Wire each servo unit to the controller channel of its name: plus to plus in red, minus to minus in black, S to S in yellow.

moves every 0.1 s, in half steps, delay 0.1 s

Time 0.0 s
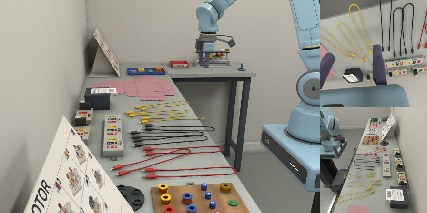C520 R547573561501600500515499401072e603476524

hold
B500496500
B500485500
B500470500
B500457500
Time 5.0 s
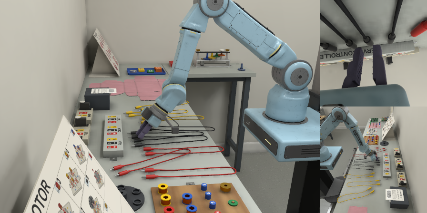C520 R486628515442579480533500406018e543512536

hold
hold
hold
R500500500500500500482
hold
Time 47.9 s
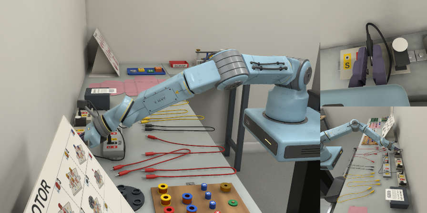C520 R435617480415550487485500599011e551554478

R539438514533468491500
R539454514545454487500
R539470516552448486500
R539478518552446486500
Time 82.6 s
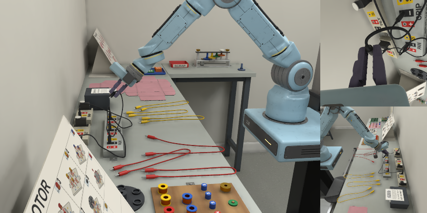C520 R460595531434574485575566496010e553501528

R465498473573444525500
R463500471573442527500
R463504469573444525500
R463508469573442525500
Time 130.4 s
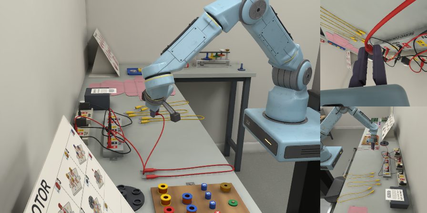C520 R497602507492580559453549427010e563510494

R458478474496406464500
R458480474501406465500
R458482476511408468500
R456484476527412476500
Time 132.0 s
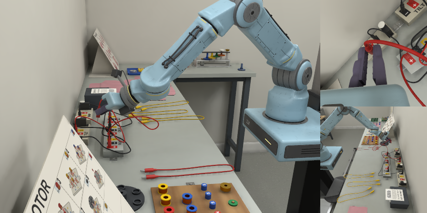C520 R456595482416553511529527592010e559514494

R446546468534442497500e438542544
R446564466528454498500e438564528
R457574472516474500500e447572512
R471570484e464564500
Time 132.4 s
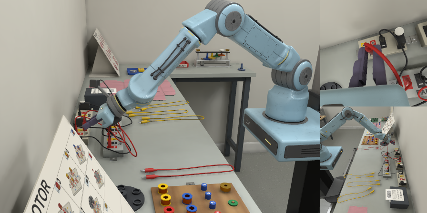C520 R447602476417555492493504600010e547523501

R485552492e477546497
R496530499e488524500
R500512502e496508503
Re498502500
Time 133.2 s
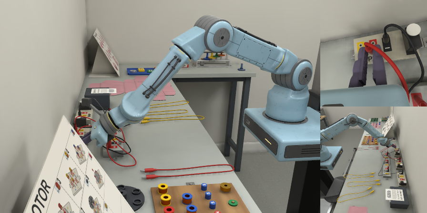C520 R442616473418556488486500599010e541533501

R481516497
R477516495498500500500
R479512493
R483506495
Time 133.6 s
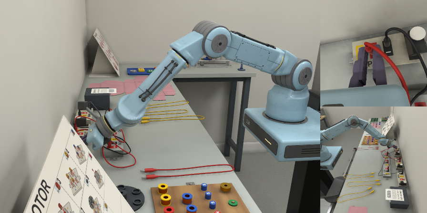C520 R439619472418556488486500599010e540538500

R487504496
R492504499
R496506501
R500516500
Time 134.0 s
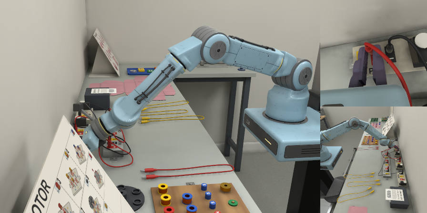C520 R436620472418556488486501599010e539541499

R500524500
R502532500
R502534498500498498500
R502528498
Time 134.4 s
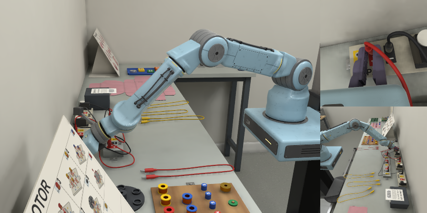C520 R436623472417555488486501599010e538544500

hold
R502512498
R502506498
hold
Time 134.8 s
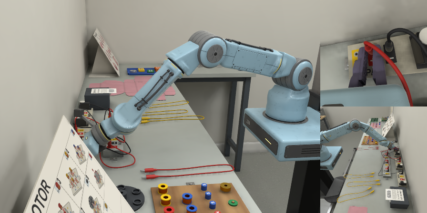C520 R436624472417555487485501599010e537545501

hold
R502504498500500498510
R502504498500500498508
hold
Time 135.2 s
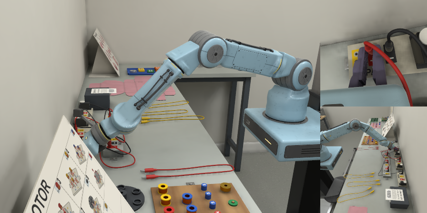C520 R436624472418555488486501599011e538545500

hold
R504500497
R510494498
R518480501
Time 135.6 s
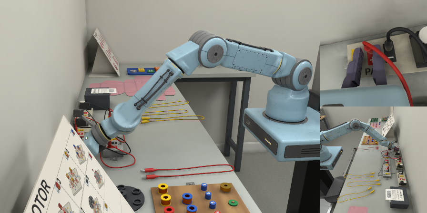C520 R436624472418556488486501599018e538544500

R527464506
R533446515
R534428523
R541414540495506495500
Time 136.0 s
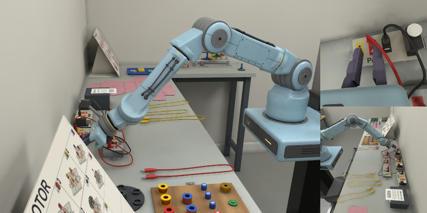C520 R442615474418556487485501599019e540534503

R554414562484516486500
R563424581466530475500
R567442593450544463500
R567462591438552455500
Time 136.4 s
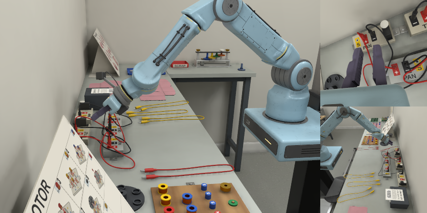C520 R454597488424564489503519598019e549512513

R564474589434558452500e553446502
R560482584434558452500e542464496
R557488580434558450500e525472518
R553492583434560454500
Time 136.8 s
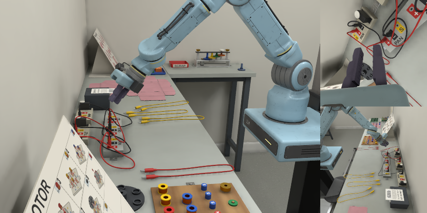C520 R468592507444581482552551568018e559499518

R551498581437564457500
R551502581440570463500
R549504583445576472500
R548510586452580477500
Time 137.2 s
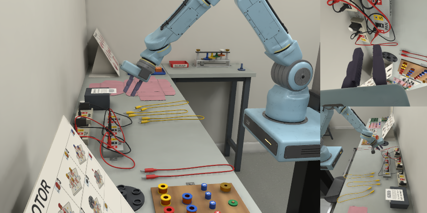C520 R479591524456584467587549507019e561494530

R549516592452584477500
R547526592454582479500
R549536598454582479500
R549552598458574480500
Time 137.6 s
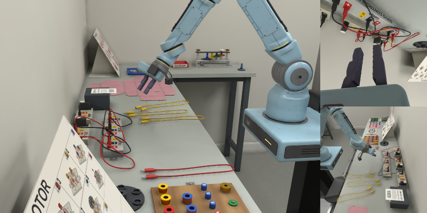C520 R490595544449580468575524439019e564490542

R545572594465560483500
R536586577476542488500e449546548
R520586550489518496500e442554529
R510570525
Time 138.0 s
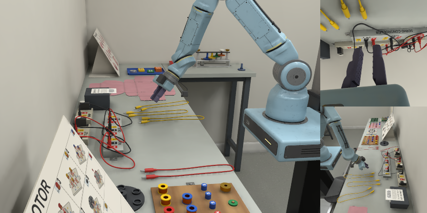C520 R498609561445579471547501412019e557496554

R502548514502500500500
R501524504
hold
hold
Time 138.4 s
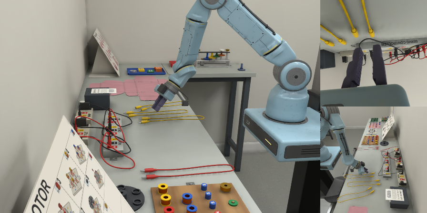C520 R499620565445579472546500411018e549504557

hold
hold
hold
R478514489500504500500
R456530476500508500500
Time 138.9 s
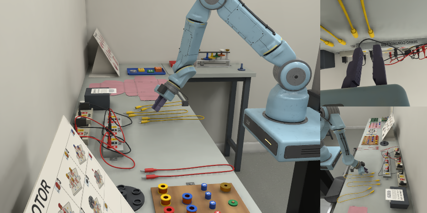C520 R499620565445579472545500411018e549504557

R453538473500508500500
R462536479498506500500
R478534489500504500500
R489532496
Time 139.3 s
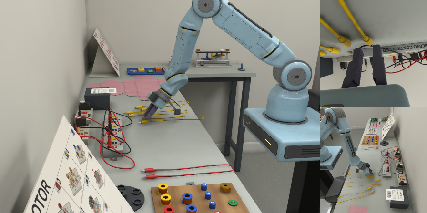C520 R490627560444579475541500409018e543511554

R498518498
hold
hold
R500498500500500500482
hold
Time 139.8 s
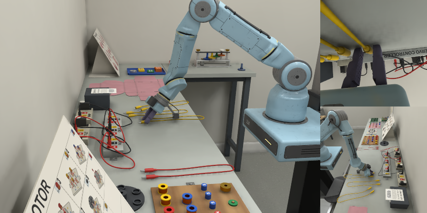C520 R489632559444579475540500408019e540515553

hold
hold
hold
hold
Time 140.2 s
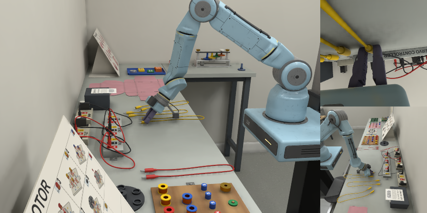C520 R489632559444579475540500408011e540515553

R500490500
R500474498496504499500
R499448494481522495500e531458507
R496428488466544491500e545444517
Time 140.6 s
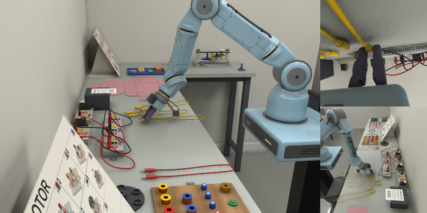C520 R489628559443579475537497407011e542513553

R493424483454558489500
R488428476446568488500
R485436470443572487500
R485442466441572485500
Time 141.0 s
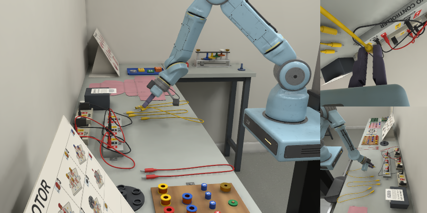C520 R487612555438575475491462408011e552501558

R484450464441572485500
R482456460441572487500
R481464456441572487500
R481468456441570487500
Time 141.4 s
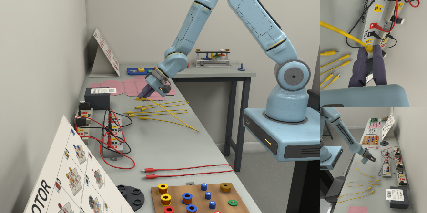C520 R483601546433571479444433451011e559495561

R481474452437566487500e505494481
R478476447434566490500e500500484
R476484447434564492500e494504487
R478488447432564492500
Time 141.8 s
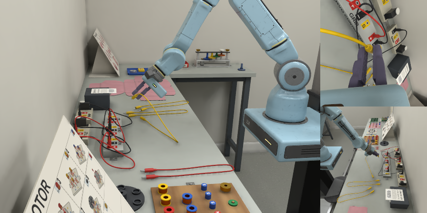C520 R478595535429568481429432520011e560493557

R477496443434562492500
R473504441434564492500
R472516438432566492500
R472526438434562494500
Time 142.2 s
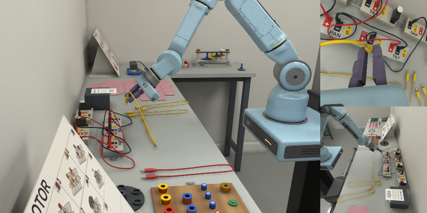C520 R473595523425564483451462578011e557496553

R472548440443554495500
R473566443455542495500
R479574457473524496500
R488566478e454560503
